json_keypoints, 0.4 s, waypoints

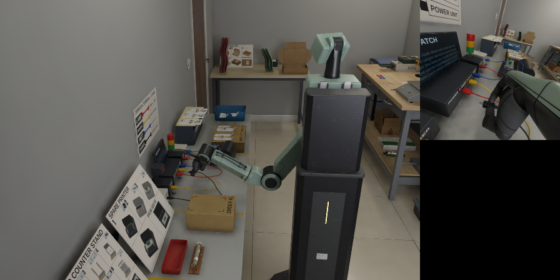R 232 647 78, 5 40 -92, 100 -6 3, 0, tips 22 41 128, 24 68 131, 8 53 76, -13 51 68. Base. Camera -1513 277 1059, 90 14 -40, 14 -99 -3
{"arm": {"points": [225.9, 599.6, 188.5, 222.1, 647.7, 78.1, 242.5, 646.5, 78.8], "thumb": [21.6, 40.9, 128.0], "index": [24.4, 67.6, 131.0], "middle": [8.3, 53.2, 76.0], "ring": [-13.3, 50.9, 68.1]}, "base": [0.0, 0.0, 0.000]}

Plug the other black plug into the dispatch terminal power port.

{"arm": {"points": [228.9, 601.7, 190.9, 226.5, 650.7, 80.9, 246.4, 649.1, 81.6], "thumb": [25.5, 61.5, 116.8], "index": [29.2, 47.4, 117.6], "middle": [8.3, 53.2, 75.9], "ring": [-13.3, 50.9, 68.0]}}
